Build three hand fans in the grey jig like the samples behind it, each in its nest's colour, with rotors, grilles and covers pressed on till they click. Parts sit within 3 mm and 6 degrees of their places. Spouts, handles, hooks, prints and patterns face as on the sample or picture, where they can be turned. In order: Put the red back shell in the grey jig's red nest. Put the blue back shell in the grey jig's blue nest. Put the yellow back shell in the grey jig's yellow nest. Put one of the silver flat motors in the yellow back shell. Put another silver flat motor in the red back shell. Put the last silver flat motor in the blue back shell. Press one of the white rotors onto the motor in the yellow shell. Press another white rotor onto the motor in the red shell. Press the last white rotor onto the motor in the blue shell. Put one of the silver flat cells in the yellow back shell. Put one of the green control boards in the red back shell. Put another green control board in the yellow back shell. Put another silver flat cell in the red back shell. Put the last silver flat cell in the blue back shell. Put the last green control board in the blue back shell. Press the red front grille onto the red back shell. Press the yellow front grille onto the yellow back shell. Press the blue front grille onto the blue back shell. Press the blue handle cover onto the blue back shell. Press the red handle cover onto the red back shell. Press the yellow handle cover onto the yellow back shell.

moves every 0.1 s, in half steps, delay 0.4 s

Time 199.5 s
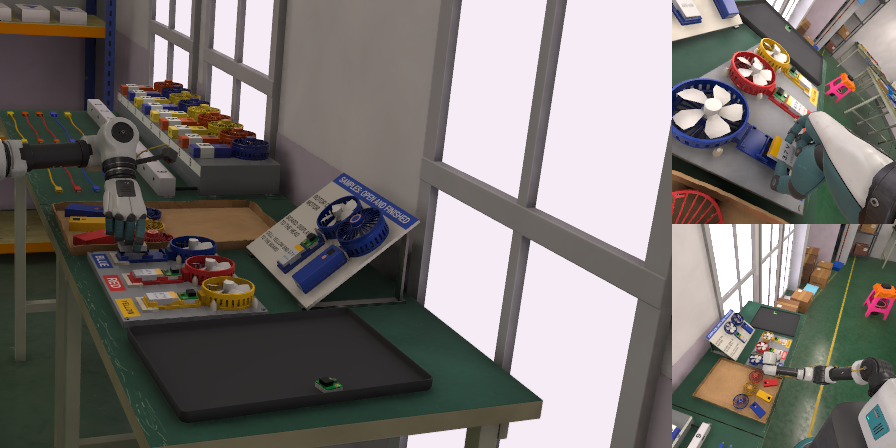C516 R415656698500600500538500407016t517525607i518567608m507545563r490543556l478541551e330611691

R498514501
R498512501
hold
R498500501
hold
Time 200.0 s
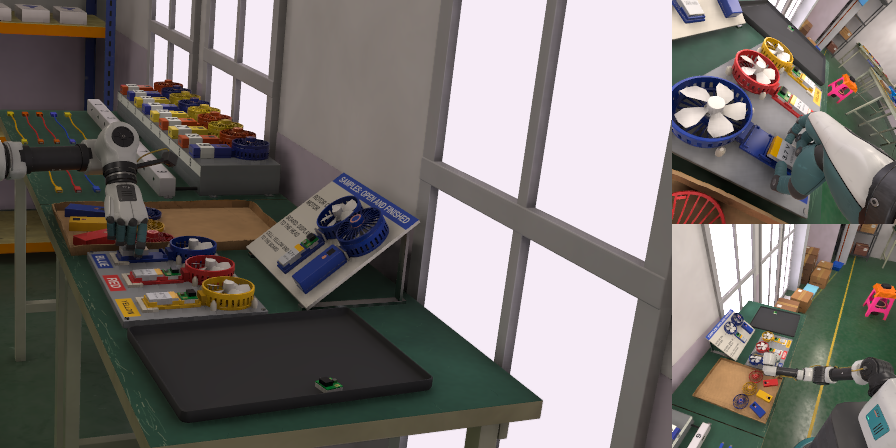C516 R416659698500600500539500408016t517525607i518567608m507545563r490543556l478541551e330611692

hold
R498498499t499501500i500497499
R498494499t500500501i500499500
Rt500498500i500502500
R498494501t500496500i500504500
R498490501t499493501i499507500m500499503r500499502l500499501
R498484501t499494500m500499507r500498506l500498505
